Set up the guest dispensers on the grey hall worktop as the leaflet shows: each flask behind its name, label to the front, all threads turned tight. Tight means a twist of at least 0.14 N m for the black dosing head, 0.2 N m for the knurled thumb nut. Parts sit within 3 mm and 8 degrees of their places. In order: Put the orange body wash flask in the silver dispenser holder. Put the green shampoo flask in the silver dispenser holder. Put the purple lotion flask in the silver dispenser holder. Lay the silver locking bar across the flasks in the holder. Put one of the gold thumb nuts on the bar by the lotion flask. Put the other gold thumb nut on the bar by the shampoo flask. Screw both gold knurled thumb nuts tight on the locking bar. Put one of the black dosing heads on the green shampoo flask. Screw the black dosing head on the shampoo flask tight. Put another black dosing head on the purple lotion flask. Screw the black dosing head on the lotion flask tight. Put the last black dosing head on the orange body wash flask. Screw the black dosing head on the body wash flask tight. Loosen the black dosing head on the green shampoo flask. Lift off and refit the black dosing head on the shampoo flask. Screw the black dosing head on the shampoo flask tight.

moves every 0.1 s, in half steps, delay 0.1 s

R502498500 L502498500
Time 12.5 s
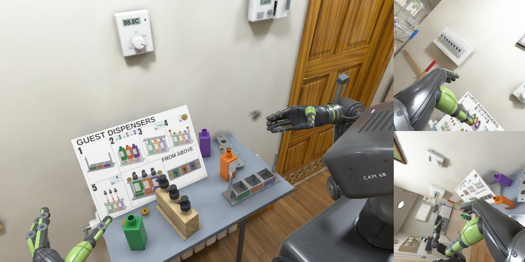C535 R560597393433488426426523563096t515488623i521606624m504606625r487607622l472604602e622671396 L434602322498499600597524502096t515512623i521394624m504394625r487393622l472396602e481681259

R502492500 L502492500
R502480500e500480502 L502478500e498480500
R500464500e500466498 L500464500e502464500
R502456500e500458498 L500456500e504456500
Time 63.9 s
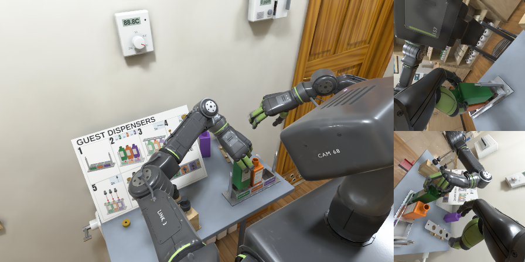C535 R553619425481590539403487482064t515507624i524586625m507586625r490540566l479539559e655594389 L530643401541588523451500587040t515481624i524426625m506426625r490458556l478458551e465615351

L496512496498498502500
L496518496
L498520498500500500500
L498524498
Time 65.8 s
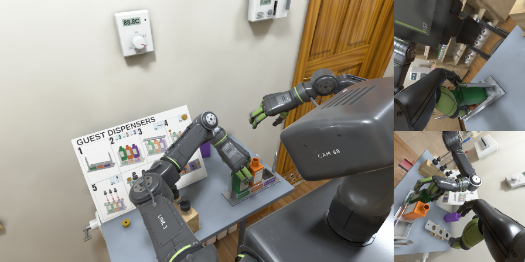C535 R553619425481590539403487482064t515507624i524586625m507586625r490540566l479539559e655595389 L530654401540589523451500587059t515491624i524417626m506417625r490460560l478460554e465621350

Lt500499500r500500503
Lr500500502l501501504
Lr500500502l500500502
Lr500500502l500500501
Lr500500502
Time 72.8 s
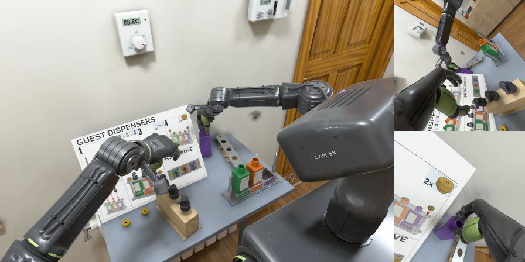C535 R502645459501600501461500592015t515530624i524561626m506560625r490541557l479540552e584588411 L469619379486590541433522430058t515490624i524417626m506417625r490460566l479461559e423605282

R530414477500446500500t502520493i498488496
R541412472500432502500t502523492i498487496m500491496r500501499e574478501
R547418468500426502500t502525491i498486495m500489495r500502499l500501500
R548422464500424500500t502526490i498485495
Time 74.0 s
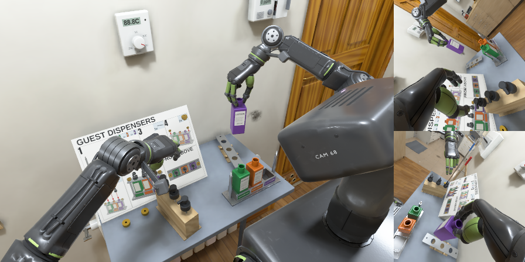C535 R536600433500600501408500461015t514531624i524561626m507561625r490543556l478542551e614584409 L469619379486590541433522430058t515490624i524417626m506417625r490460566l479461559e423605282

R589492434500456498500e553512491
R580532439498464498500e561532490
R565566450498472498500e566544486
R546590464498480498500e555548487
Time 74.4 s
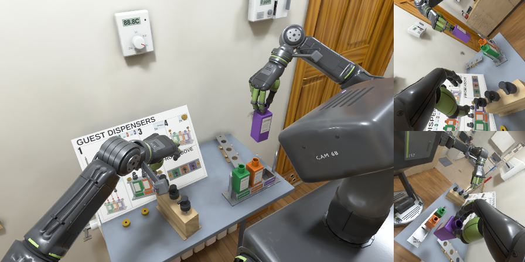C535 R553606421500600502422501437015t514531624i524561626m507561625r490543556l478542551e628590406 L469619379486590541432522430058t515490624i524417626m506417625r490460566l479461559e423605282

R530602477496486500500t505526491e541548490
R517604486498490500500e531544491
R509596491500494500500e523536492
R505574494500496500500
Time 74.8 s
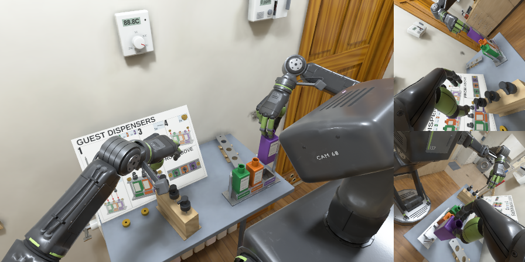C535 R557628418500600501428501431015t515531625i524561626m507560625r490543556l478542551e636599404 L469619379486590541432522430058t515490624i524417626m506417625r490460566l479461559e423605282

R502548496
R500522496
hold
hold
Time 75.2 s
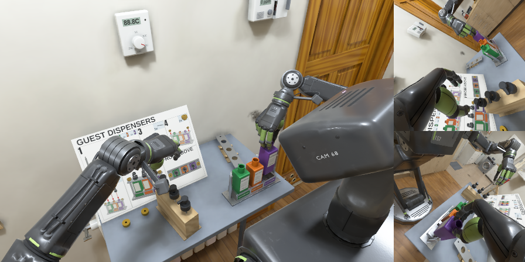C535 R558635417500600500429500430015t515531625i524561626m507560625r490543556l478542551e637602404 L469619379486590541432522430058t515490624i524417626m506417625r490460566l479461559e423605282

hold
hold
hold
R498498498
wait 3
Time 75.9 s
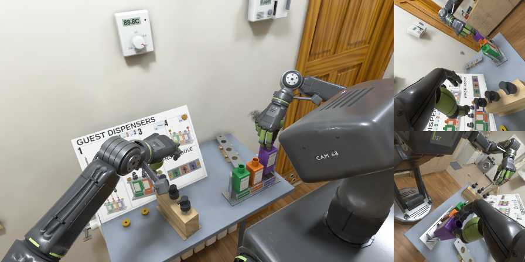C535 R557635417500600500429500430015t515531625i524561626m507560625r490543556l478542551e637602404 L469619379486590541433522430058t515490624i524417626m506417625r490460566l479461559e423605282

R502500498498502500500
R502504496498502498500
R502508496498504498500
R502508496496504498500
R504508498
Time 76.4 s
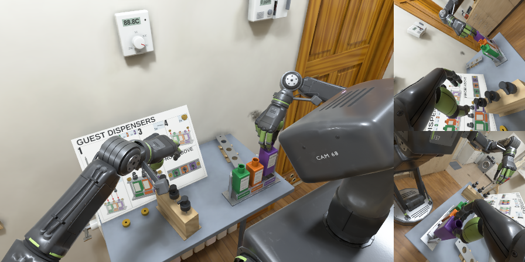C535 R558637417501600499427500432015t515531625i524561626m507560625r490543556l478542551e637602404 L469619379486590541433522430058t515490624i524417626m506417625r490460566l479461559e423605282

R502508498498502500500
R502508498
R502508496
R500508498
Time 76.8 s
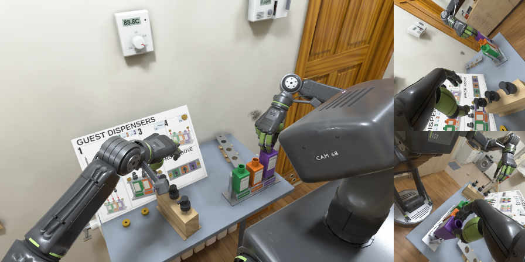C535 R558639417502600497426499433015t515531625i524561626m507560625r490543556l478542551e637603403 L469619379486590541432522430058t515490624i524417626m506417625r490460566l479461559e423605282

R500508498
R500506498
R500506498
R500506498
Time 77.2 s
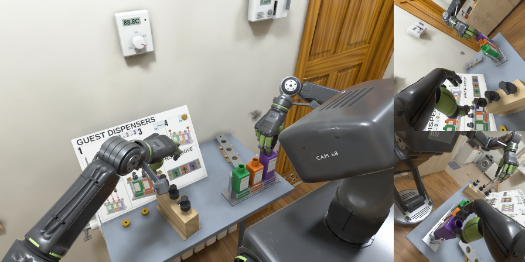C535 R558641417502600497426499433015t515531625i524561626m507560625r490543556l478542551e638604403 L469619379486590541432522430058t515490624i524417626m506417625r490460566l479461559e423605282

hold
hold
hold
R502508498
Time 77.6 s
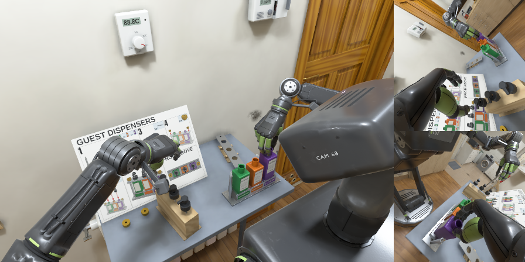C535 R558642417502600497426499433015t515531625i524561626m507560625r490543556l478542551e638604403 L469619379486590541432522430058t515490624i524417626m506417625r490460566l479461559e423605282

R502520498
R500524498
R500522498
hold
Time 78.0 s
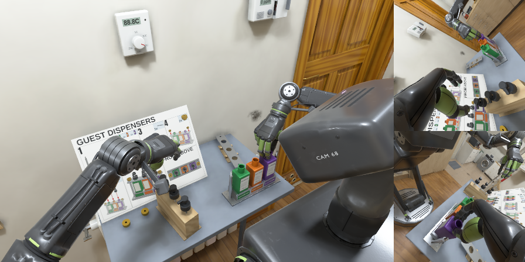C535 R558647417502600497426499433015t515531625i524561626m507560625r490543556l478542551e638606403 L469619379486590541432522430058t515490624i524417626m506417625r490460566l479461559e423605282

hold
hold
R500498498t504520493i498489496m499492497
Rt501507498i499496499m500497499
Rt500499500i500501500m500501500
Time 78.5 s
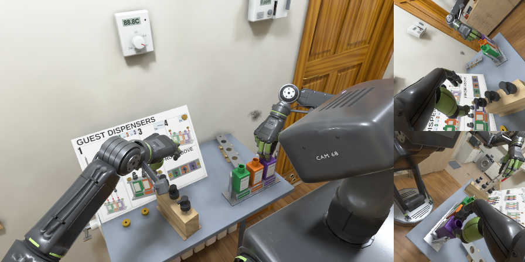C535 R558648417502600497426499433016t515530625i525561626m507561625r490543556l478542551e638606403 L469619379486590541432522430058t515490624i524417626m506417625r490460566l479461559e423605282

Rt500497500i500503500m500503500
Rt500495500i500505500m500505500
Rt500490499i500512499m500511499r500498503l501498503
Rt500493500i499509499m500509500r500497504l500499503
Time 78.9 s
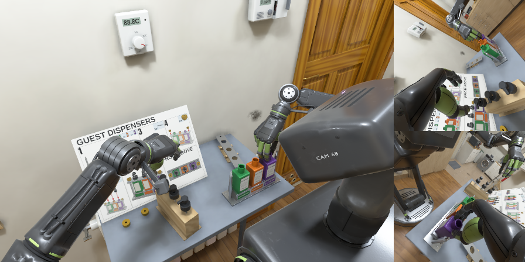C535 R558648417502600497426499433028t515524624i525568626m507567625r490542557l478541552e638606403 L469619379486590541432522430058t515490624i524417626m506417625r490460566l479461559e423605282

Rt500497500i499504499m500505500r500500505l500498505
Ri499500500r500499503l500499503
Rt500501500r500500502
R502494498r500500502l501500502
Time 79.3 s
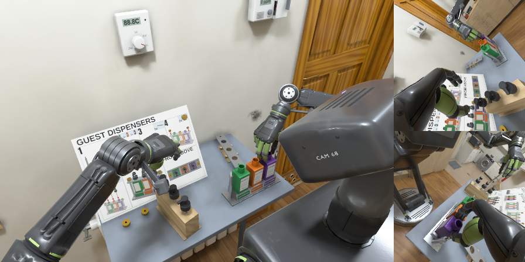C535 R558648417502600497426499433036t515521624i524572625m507572625r490541562l478540556e638606403 L469619379486590541432522430058t515490624i524417626m506417625r490460566l479461559e423605282

Rr500500502
R500494498r500500502
Rr500500502l500500502
Rr500500502
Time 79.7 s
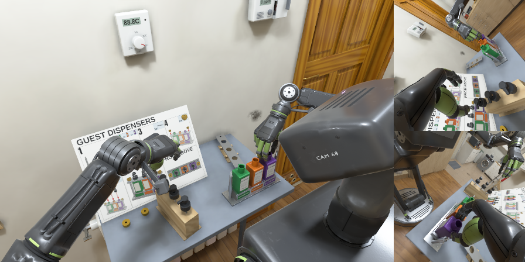C535 R558647417502600497426499433036t515521624i524572625m507572625r490541565l479539559e638606403 L469619379486590541432522430058t515490624i524417626m506417625r490460566l479461559e423605282

hold
hold
R502480496
R498466500500502500500t500494500i500506500m500506500
R484468521500506500500t500487500i500513500m500513500e477486512
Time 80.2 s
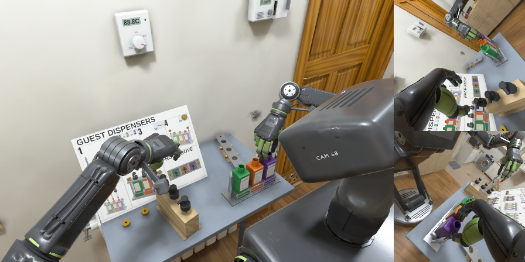C535 R558644417502600497426499433039t515520624i524574625m507574625r490541566l478540559e638605403 L469619379486590541432522430058t515490624i524417626m506417625r490460566l479461559e423605282

R468480545500510500500e460486520
R452504566502516500500e447494525
R443526577502522500500
R442538581502526500500
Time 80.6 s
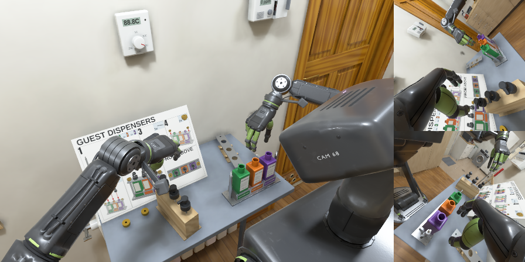C535 R548644431501600497418499442061t515509624i524585625m507585625r490541566l478540559e627604408 L469619379486590541433522430058t515490624i524417626m506417625r490460566l479461559e423605282

R442542581504530500500
R442542579504530502500
R442542579504528502500e426510515
R447538573504524500500
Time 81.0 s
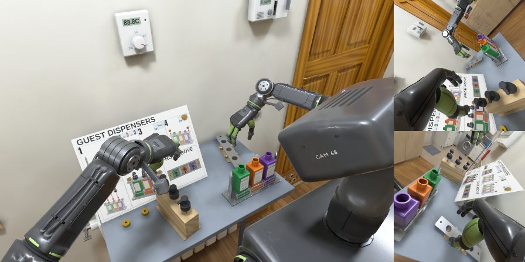C535 R535654449500600498408499461062t515509624i524585625m507585625r490541566l478540559e611607413 L469619379486590541432522430058t515490624i524417626m506417625r490460566l479461559e423605282

R454532566506518501500
R465524549504512500500
R477514532
R491506513502502500500
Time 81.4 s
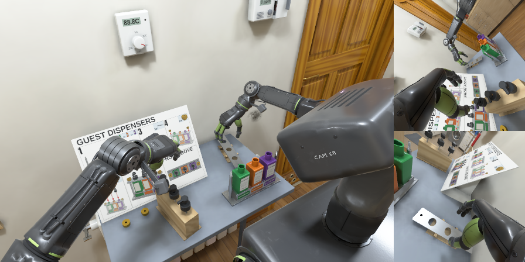C535 R527659460500600499405500470062t515508624i524585625m507585625r490541566l478540559e596609414 L469619379486590541433522430058t515490624i524417626m506417625r490460566l479461559e423605282

hold
R502498498
hold
hold
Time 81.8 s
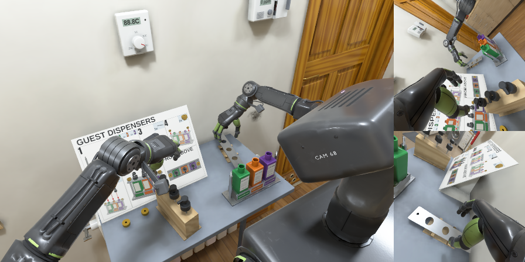C535 R527660461500600500405500470062t515508624i524585625m507585625r490541566l478540559e596610414 L469619379486590541432522430058t515490624i524417626m506417625r490460566l479461559e423605282

R504516498
R508538499
R510554499
R510560499t500502500i500499500
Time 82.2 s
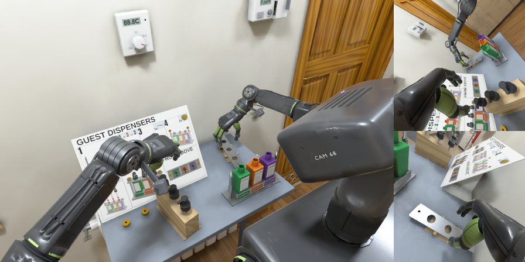C535 R528667461501600500405500470062t515508624i524585625m507585625r490541566l478540559e596613413 L469619379486590541433522430058t515490624i524417626m506417625r490460566l479461559e423605282

R508554497t500508500i500497500m499497500
R504540496t500502500i500499500m499500500
R502520498t500508500i500496500m500496500r500500499l500500499
Rt500498500i500499500m500499500r500499500l500499500
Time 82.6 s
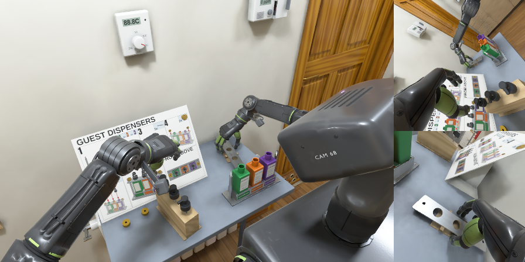C535 R529677461501600500405500470055t515514625i524583625m506583625r490541565l478540559e595618413 L469619379486590541433522430058t515490624i524417626m506417625r490460566l479461559e423605282

R502498498t500497500
Rt500504500i500495500m500495500r500500501
Rt500504500i500495500m500495500
Rt500504500i500495500m500495500
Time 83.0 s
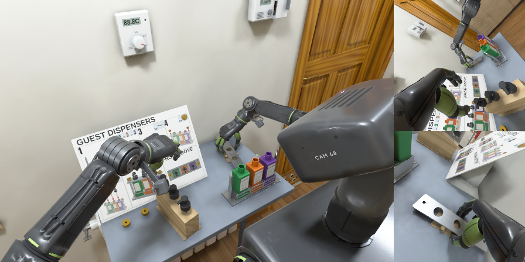C535 R529677461500600500405500470047t515516625i524578625m506579625r490540566l478539560e595619413 L469619379486590541432522430058t515490624i524417626m506417625r490460566l479461559e423605282

Rt500504500i500495500m500495500
Rt500504500i500495500m500495500
Rt500504500i500495500m500495500
Rt500508498m500497499
Rt502526493i499489497m500490496r500500497l501501498
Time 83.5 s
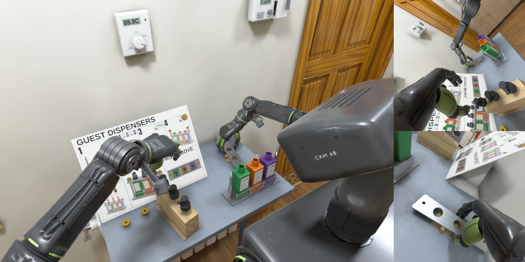C535 R529677461500600500405500470041t515518625i524574626m506574626r490540566l478539560e595618413 L469619379486590541433522430058t515490624i524417626m506417625r490460566l479461559e423605282

Rt504540485i498481494m499482493
Rt505543483i498478493m499479492r500500497l501501497
Rt505543483i498477494m499478492r500500497
Rr500500497l500500498
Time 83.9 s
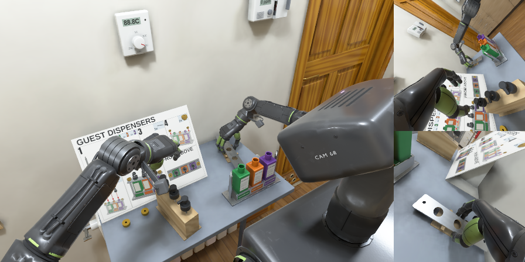C535 R529677461501600500405500470038t515521624i524573625m506574625r490540563l479540557e595619413 L469619379486590541433522430058t515490624i524417626m506417625r490460566l479461559e423605282

Rr500500497l500500498
Rt505543482i497477493r500500497l500500498
hold
R502494496502502500500r500501497l500501498
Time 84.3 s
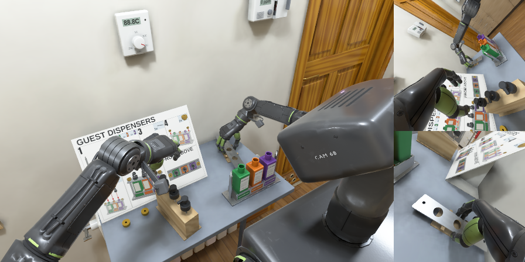C535 R529677461501600500405500470038t515521624i524573625m506573625r490540559l479540554e595619413 L469619379486590541432522430058t515490624i524417626m506417625r490460566l479461559e423605282

R502478496502504500500e510484503
R503456494500508498500
R504432482501524494500t504543482r499501499l500501498
R507418469501542488500
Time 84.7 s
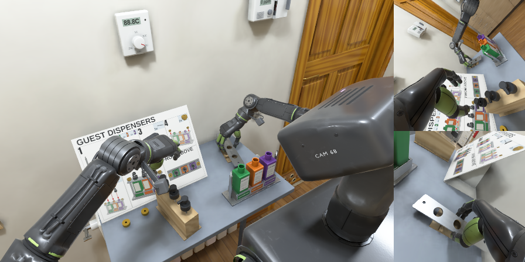C535 R529671460502600500403502476038t515521624i524573625m506573625r490541557l478541552e602613413 L469619379486590541432522430058t515490624i524417626m506417625r490460566l479461559e423605282

R511416451499556486500e573426497 Le498500504
R514426439498566484500r500501499e563420490
R516438431496568484500e547426486
R517448427494570483500
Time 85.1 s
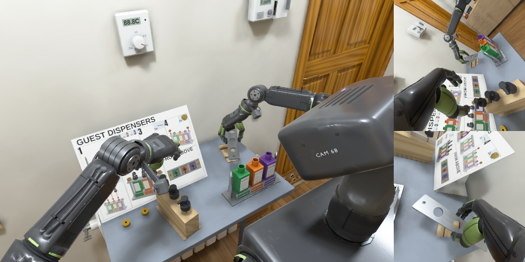C535 R532654450513599498403513519037t515521624i524573625m506573625r490542556l478542551e616597411 L469619379486590541433522430058t515490624i524417626m506417625r490460566l479461559e423605282

R517454423490572483500
R520458417488574483500
R522464412485570485500
R524472412485562487500
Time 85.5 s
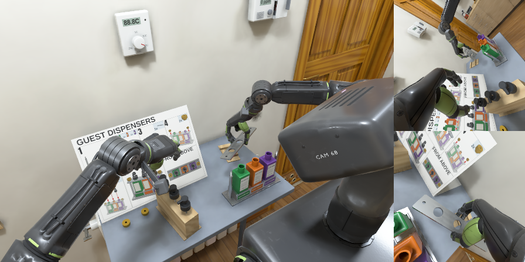C535 R536645432519597482429526565037t515521624i524573625m506573625r490543556l478542551e620586408 L469619379486590541432522430058t515490624i524417626m506417625r490460566l479461559e423605282

R521486426489546491500e501472492
R515500447492528495500
R509504471494514497500
hold
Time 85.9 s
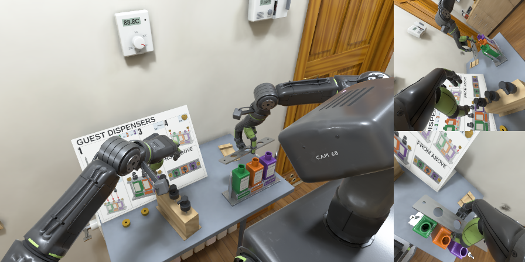C535 R540643418517594471452533581037t515521624i524573625m506573625r490543556l478542551e621582407 L469619379486590541432522430058t515490624i524417626m506417625r490460566l479461559e423605282

hold
R500498498
hold
hold
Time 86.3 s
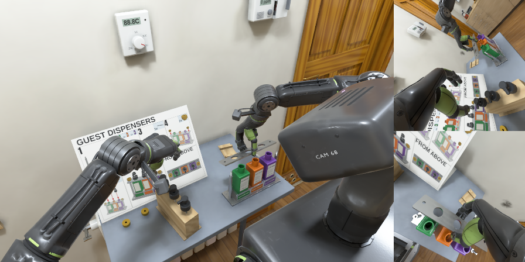C535 R540643418517594470453535581037t515521624i524573625m506573625r490543556l478542551e620582407 L469619379486590541432522430058t515490624i524417626m506417625r490460566l479461559e423605282

R509500487
R516502475500502500500
R521500472500502502500
R521500472
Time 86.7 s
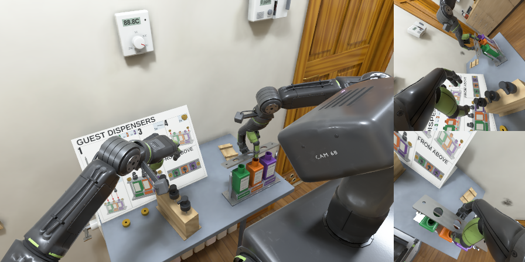C535 R542644414516594470454534582037t515521624i524573625m506573625r490543556l478542551e623583406 L469619379486590541432522430058t515490624i524417626m506417625r490460566l479461559e423605282

R514500477500500502500
R509500485
R507500487
R507498487502500500500
